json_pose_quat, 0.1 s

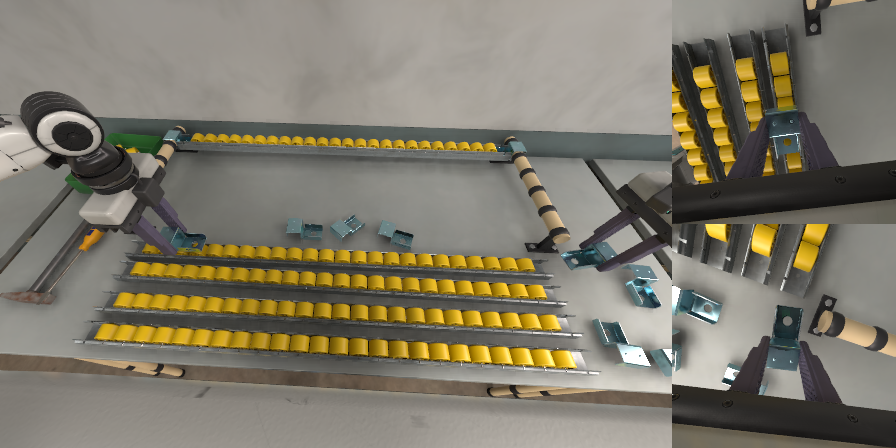R 423 -504 64, 1 0 -100, 98 18 1, 40. L 410 345 77, 1 -1 -100, 100 0 1, 40. Base. Head 3 54. Camera 143 4 524, 58 3 -81, 5 -100 0
{"right": {"position": [0.423, -0.504, 0.064], "rotation": [0.004, 0.639, 0.769, 0.001], "gripper": 0.040}, "left": {"position": [0.410, 0.345, 0.077], "rotation": [0.004, 0.708, 0.706, 0.000], "gripper": 0.040}, "base": [0.000, 0.000, 0.000], "head": [0.050, 0.949]}

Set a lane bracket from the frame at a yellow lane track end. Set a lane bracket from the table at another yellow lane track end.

{"right": {"position": [0.414, -0.499, 0.063], "rotation": [0.001, 0.725, 0.688, 0.004], "gripper": 0.001}, "left": {"position": [0.400, 0.404, 0.077], "rotation": [0.001, 0.693, 0.721, 0.003], "gripper": 0.000}, "head": [0.052, 0.949]}
